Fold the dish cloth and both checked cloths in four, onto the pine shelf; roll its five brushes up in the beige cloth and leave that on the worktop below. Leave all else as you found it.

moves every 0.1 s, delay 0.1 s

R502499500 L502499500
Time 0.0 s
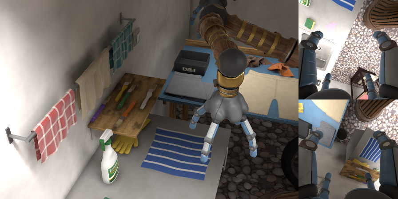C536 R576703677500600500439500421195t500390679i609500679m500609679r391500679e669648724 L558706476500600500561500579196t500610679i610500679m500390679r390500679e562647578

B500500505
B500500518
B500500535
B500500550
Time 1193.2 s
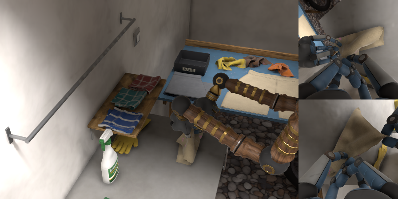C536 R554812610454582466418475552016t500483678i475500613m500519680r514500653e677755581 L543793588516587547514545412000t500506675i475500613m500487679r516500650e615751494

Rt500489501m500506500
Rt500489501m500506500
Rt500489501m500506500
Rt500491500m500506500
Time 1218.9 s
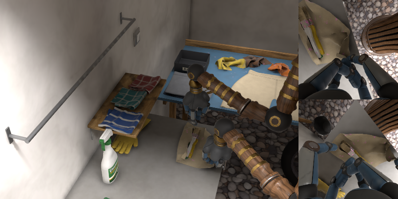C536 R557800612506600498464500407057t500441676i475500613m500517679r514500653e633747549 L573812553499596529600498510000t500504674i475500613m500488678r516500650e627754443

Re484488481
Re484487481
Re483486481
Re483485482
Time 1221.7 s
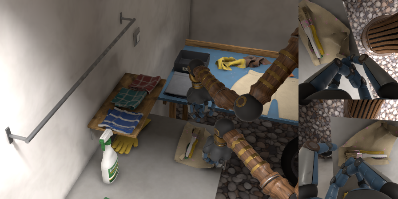C536 R564801620513598487411506454057t500441676i475500613m500517679r514500653e594719534 L573812553499596529600498510000t500504674i475500613m500488678r516500650e627754443

R505501504499516498500
R505501504500516497500
R504501504500516497500
R504502503499516498500
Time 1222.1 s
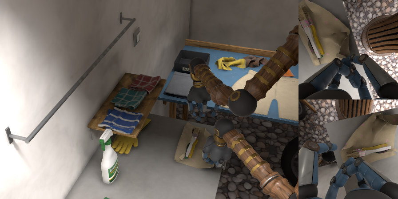C536 R566801622513598483403509478057t500441676i475500613m500517679r514500653e589715537 L573812553499596529600498510000t500504674i475500613m500488678r516500650e627754443

R505502502499517498500
R504501502499517497500e487490508
R503501502499516497500e487490508
R504502502499516497500
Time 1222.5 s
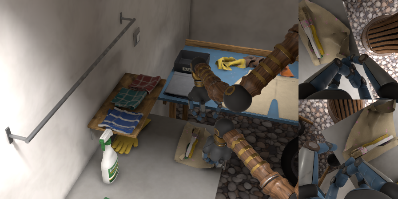C536 R567802623512597478401513503057t500441676i475500613m500517679r514500653e584712540 L573812553499596529600498510000t500504674i475500613m500488678r516500650e627754443

R503502501499516498500
R503502500500516498500
R503502500500516497500
R502502500499516497500
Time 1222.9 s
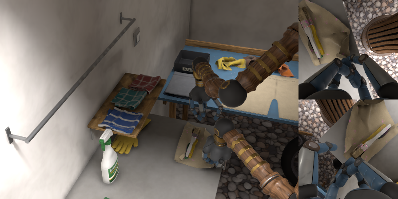C536 R568803623510596474405516525057t500441676i475500613m500517679r514500653e580708543 L573812553499596529600498510000t500504674i475500613m500488678r516500650e627754443

R502502500499515498500e490491509
R502503501500515498500
R502503501500515498500
R502503500499514498500
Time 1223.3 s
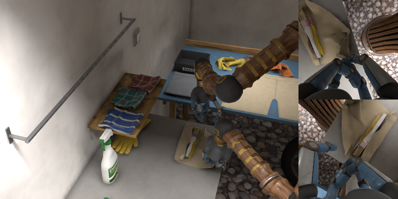C536 R568805623507595471416521550057t500441676i475500613m500517679r514500653e577705546 L573812553499596529600498510000t500504674i475500613m500488678r516500650e627754443

R503503500499514498500e498501506
R503504500499513498500
R503505500500512498500
R502505500500512498500
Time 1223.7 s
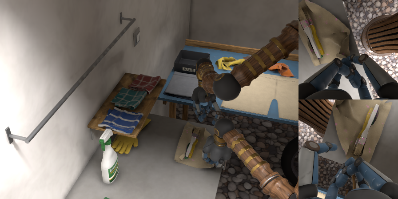C536 R569807623503595469429524566057t500441676i475500613m500517679r514500653e575704548 L573812553499596529600498510000t500504674i475500613m500488678r516500650e627754443

R502505500499512498500
R502506500499512499500
R502506500500511499500
R502506499500509499500
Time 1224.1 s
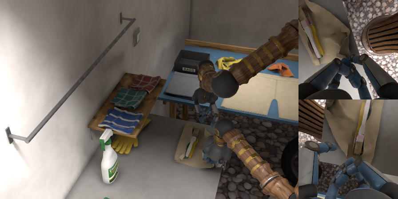C536 R569810623500594467444527578057t500441676i475500613m500517679r514500653e573703550 L573812553499596529600498510000t500504674i475500613m500488678r516500650e627754443

R502506499500508499500
R503508499500507499500
R503511499500504499500
R503516498
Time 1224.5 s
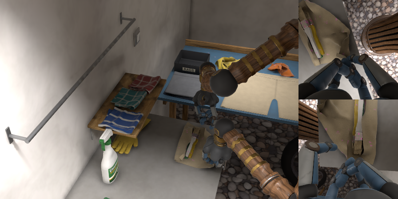C536 R570813623497594467455528585057t500441676i475500613m500517679r514500653e573703552 L573812553499596529600498510000t500504674i475500613m500488678r516500650e627754443

R502518498
R502511499
hold
hold
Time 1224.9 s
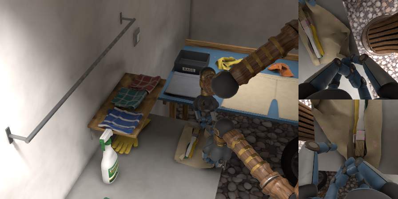C536 R570820622498594467456529585057t500441676i475500613m500517679r514500653e574706553 L573812553499596529600498510000t500504674i475500613m500488678r516500650e627754443

hold
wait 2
R501499501
hold
hold
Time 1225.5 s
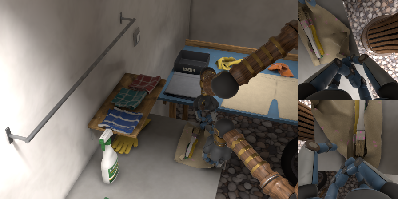C536 R570819622498594467456528585057t500441676i475500613m500517679r514500653e575706553 L573812553499596529600498510000t500504674i475500613m500488678r516500650e627754443

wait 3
R502500498
R502501497
R502501496
R503501495
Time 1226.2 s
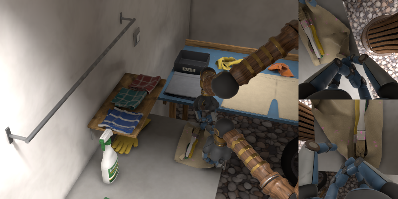C536 R571820622498594467456528585057t500441676i475500613m500517679r514500653e575706552 L573812553499596529600498510000t500504674i475500613m500488678r516500650e627754443

R503500494e499497498
R503500493
R504500493
R504500493
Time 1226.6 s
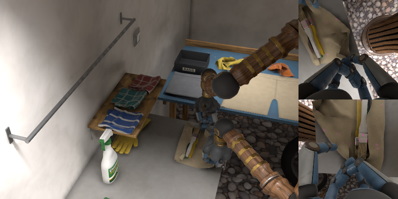C536 R571820620498594467456528585057t500441676i475500613m500517679r514500653e575705550 L573812553499596529600498510000t500504674i475500613m500488678r516500650e627754443

R504499493
R504499493
R504499493
R504499493
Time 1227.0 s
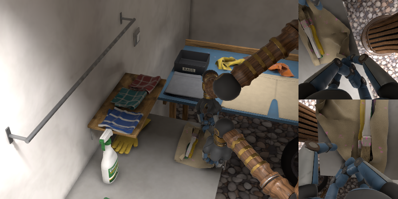C536 R573820616498595467456528585057t500441676i475500613m500517679r514500653e576705547 L573812553499596529600498510000t500504674i475500613m500488678r516500650e627754443

R504500494
R503500495
R503499496
R503499496
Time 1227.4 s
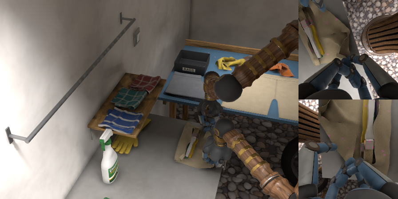C536 R574820614498594467456528585057t500441676i475500613m500517679r514500653e576704545 L573812553499596529600498510000t500504674i475500613m500488678r516500650e627754443

hold
hold
hold
R502500499
R503500499500499501500
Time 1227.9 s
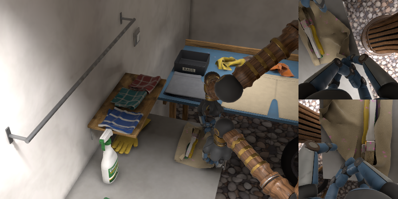C536 R575820612498594467456528585057t500441676i475500613m500517679r514500653e576704544 L573812553499596529600498510000t500504674i475500613m500488678r516500650e627754443

R504499498500498501500
R505499497500498501500
R505499497500498501500
R506499498501498501500
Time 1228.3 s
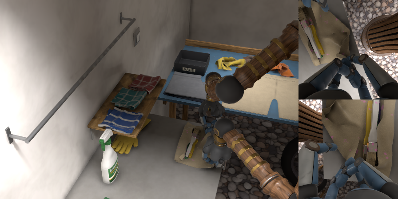C536 R576820611497594467453528584057t500441676i475500613m500517679r514500653e577704543 L573812553499596529600498510000t500504674i475500613m500488678r516500650e627754443

R506500498501497501500
R507500497500496501500
R508500497500497500500
R508500498500497501500
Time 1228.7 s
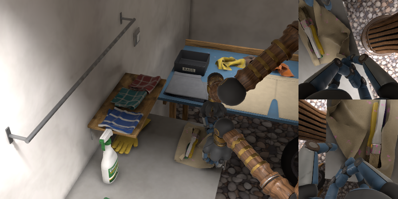C536 R578820610497595468449526582057t500441676i475500613m500517679r514500653e579705541 L573812553499596529600498510000t500504674i475500613m500488678r516500650e627754443

R508499499500497501500
R507499499500497501500
R506500498500498501500
R507500498501498501500
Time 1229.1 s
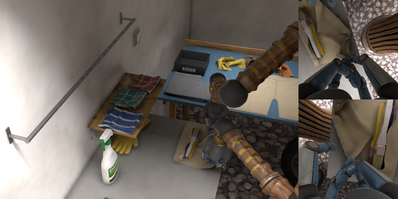C536 R581820610498595468445525580057t500441676i475500613m500517679r514500653e580707539 L573812553499596529600498510000t500504674i475500613m500488678r516500650e627754443

R506499498501498500500
R505499499500498500500
hold
hold
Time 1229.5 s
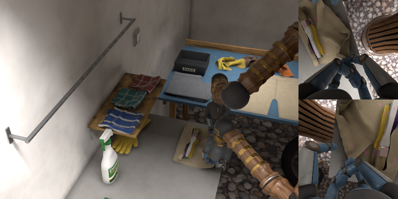C536 R583820609498595469443525578057t500441676i475500613m500517679r514500653e582707538 L573812553499596529600498510000t500504674i475500613m500488678r516500650e627754443

hold
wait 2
R503499499
R505499499500499501500
R506500499500497501500
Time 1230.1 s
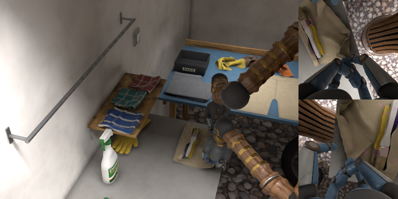C536 R584820609498595469443525578057t500441676i475500613m500517679r514500653e582707538 L573812553499596529600498510000t500504674i475500613m500488678r516500650e627754443

R507500499501497501500
R508500499501497501500e501500498
R509499500500497501500
R508499500500496501500
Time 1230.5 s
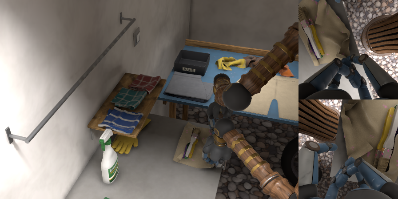C536 R586820608498595470439523576057t500441676i475500613m500517679r514500653e583708536 L573812553499596529600498510000t500504674i475500613m500488678r516500650e627754443

R508500499501496501500
R508500499501497501500
R508499499500497501500
R507499499500497501500
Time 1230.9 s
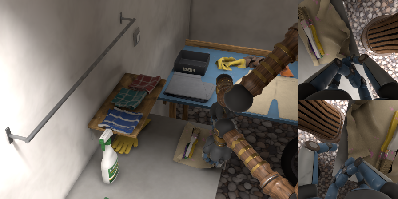C536 R589820608498595470435521573057t500441676i475500613m500517679r514500653e585709535 L573812553499596529600498510000t500504674i475500613m500488678r516500650e627754443

R505500500
R503500500500499500500
hold
hold
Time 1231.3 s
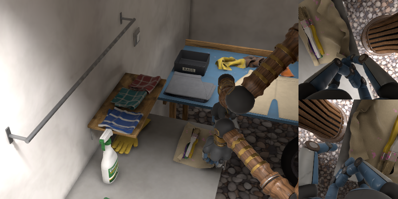C536 R591820608498596470432521571057t500441676i475500613m500517679r514500653e586710534 L573812553499596529600498510000t500504674i475500613m500488678r516500650e627754443

hold
hold
R503499500500499501500
R505499500501497501500
R507499500501495501500
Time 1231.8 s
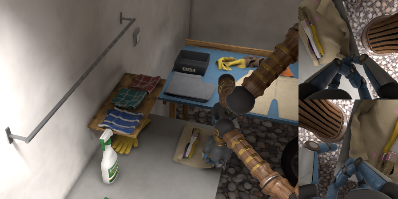C536 R592820608498596471431520570057t500441676i475500613m500517679r514500653e586711534 L573812553499596529600498510000t500504674i475500613m500488678r516500650e627754443

R508499499501494502500
R509499500501494502500
R510499500501494502500
R509499500501494502500
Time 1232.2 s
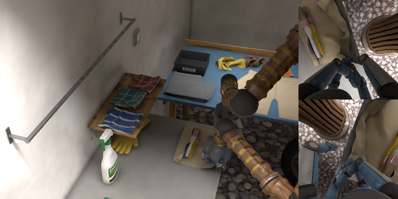C536 R594820608499596472425518564057t500441676i475500613m500517679r514500653e589712532 L573812553499596529600498510000t500504674i475500613m500488678r516500650e627754443

R508499500501495502500
R507499500501496502500
R506499500501496501500
R504499500
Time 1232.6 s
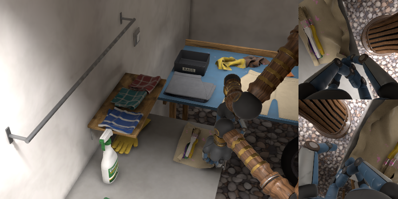C536 R598819608498596474420514558057t500441676i475500613m500517679r514500653e592714530 L573812553499596529600498510000t500504674i475500613m500488678r516500650e627754443

hold
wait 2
Rt500513499m500494499
Rt500504506
Rt500504506m500493499
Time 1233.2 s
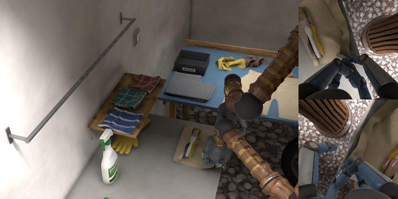C536 R598819608499597474419514557056t500441676i475500613m500517679r514500653e593715529 L573812553499596529600498510000t500504674i475500613m500488678r516500650e627754443

Rt500504505m500492497
Rt500504504m500493497
Rt500506504
Rt500509502
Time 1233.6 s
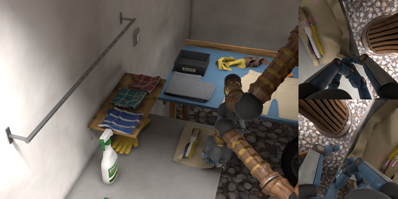C536 R598819608499597474419514557040t500449682i475500613m500509677r514500653e593715529 L573812553499596529600498510000t500504674i475500613m500488678r516500650e627754443

Rt500513500
Rt500517498
Rt500518496
Rt500519495
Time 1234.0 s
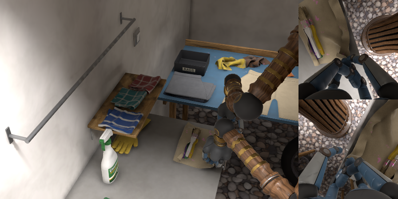C536 R598819608499597474419514557023t500463685i475500613m500506676r514500653e593715529 L573812553499596529600498510000t500504674i475500613m500488678r516500650e627754443

Rt500519494
Rt500518493
Rt500518492
Rt500514494
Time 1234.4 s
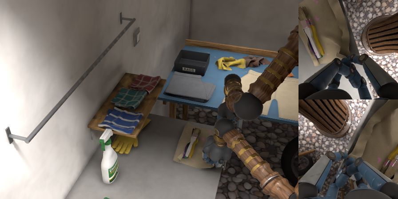C536 R598819608499597474419514557002t500484679i475500613m500506676r514500653e593715529 L573812553499596529600498510000t500504674i475500613m500488678r516500650e627754443

Rt500512494
hold
Rt500509494
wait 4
R500496502502495503500
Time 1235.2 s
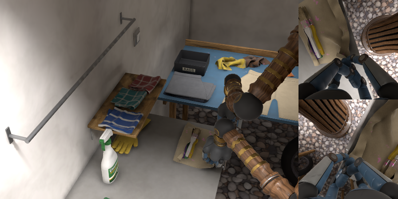C536 R598819608499597474419514557000t500490678i475500613m500509677r514500653e593715529 L573812553499596529600498510000t500504674i475500613m500488678r516500650e627754443

R499493503503490505500
R499492504503488505500
R500492504503488505500
R499492504504488505500
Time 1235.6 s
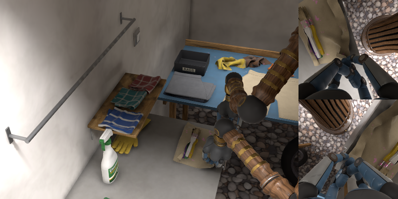C536 R598817609496597477412508547000t500490678i475500613m500509677r514500653e596716527 L573812553499596529600498510000t500504674i475500613m500488678r516500650e627754443

R499492504504488505500
R500495503502493503500
hold
hold
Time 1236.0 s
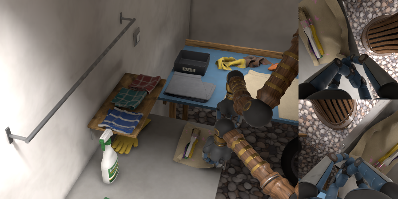C536 R597814611494598481405500532000t500490678i475500613m500509677r514500653e601718524 L573812553499596529600498510000t500504674i475500613m500488678r516500650e626754443

hold
hold
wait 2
Re509506499
Re521515498
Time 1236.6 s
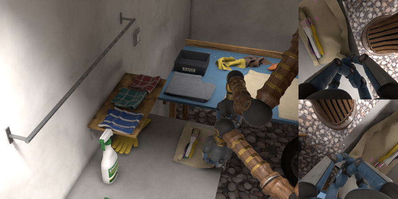C536 R597814611493598481405500533000t500490678i475500613m500509677r514500653e601718524 L573812553499596529600498510000t500504674i475500613m500488678r516500650e627754443

Re528519498
Re530520499
Re530519501
Re529519503
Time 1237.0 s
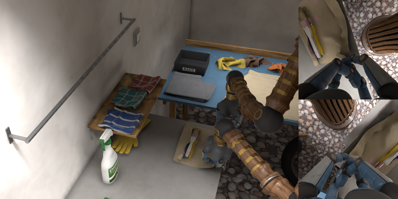C536 R597814611494598481405500533000t500490678i475500613m500509677r514500653e612725522 L573812553499596529600498510000t500504674i475500613m500488678r516500650e627754443

Re529518504
Re528517506
Re528516507
Re528515508
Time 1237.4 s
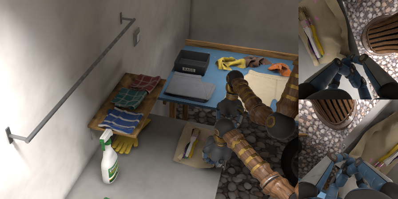C536 R597814611494598481405500533000t500490678i475500613m500509677r514500653e625733524 L573812553499596529600498510000t500504674i475500613m500488678r516500650e626754443

Re527514509
Re526514510
Re526513511
Re525512512
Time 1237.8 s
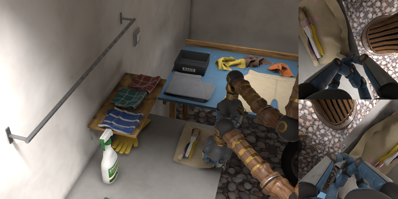C536 R597814611494598481405500533000t500490678i475500613m500509677r514500653e638739527 L573812553499596529600498510000t500504674i475500613m500488678r516500650e626754443

Re524511513
Re523510513
Re522509513
Re521509514
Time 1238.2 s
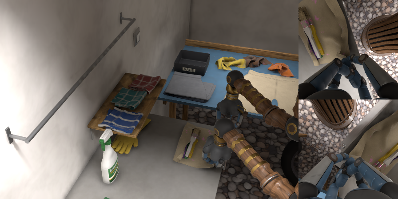C536 R597814611494598481405500533000t500490678i475500613m500509677r514500653e649744531 L573812553499596529600498510000t500504674i475500613m500488678r516500650e626754443

R500499500e517507512
Re510504509
hold
hold
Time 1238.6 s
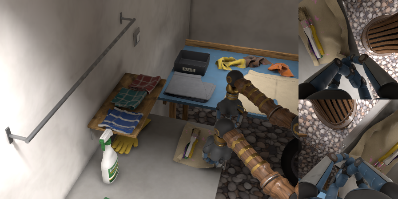C536 R597814611494598481405500533000t500490678i475500613m500509677r514500653e656747536 L573812553499596529600498510000t500504674i475500613m500488678r516500650e626754444

hold
Lt500510503m500494501
Lt500511503
Lt500511503m500494501
Lt500511502m500494500
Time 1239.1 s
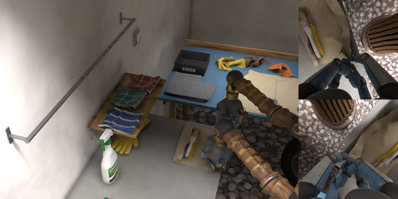C536 R597814611494598481405500533000t500490678i475500613m500509677r514500653e657747536 L573812553499596529600498510001t500508675i475500613m500488678r516500650e626754443

Lt500510501m500494500
Lt500507500m500494500
Lt500501498m500494500
Lt500497497m500494500
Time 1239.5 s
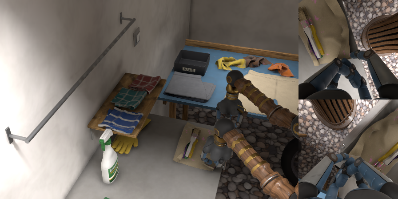C536 R597814611494598481405500533000t500490678i475500613m500509677r514500653e657747536 L573812553499596529600498510023t500522678i475500613m500480678r516500650e626754443

Lm500494500
Lm500494500
Lm500493500
Lm500493500
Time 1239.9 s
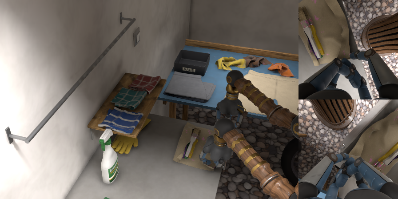C536 R597814611494598481405500533000t500490678i475500613m500509677r514500653e657747536 L573812553499596529600498510027t500520675i475500613m500473678r516500650e626754443

hold
hold
hold
L501499501
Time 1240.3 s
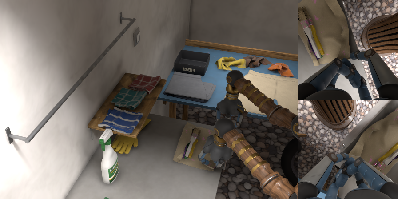C536 R597814611494598481405500533000t500490678i475500613m500509677r514500653e657747536 L573812553499596529600498510035t500520675i475500613m500466678r516500650e626754443

hold
L501500500
hold
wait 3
L500495498
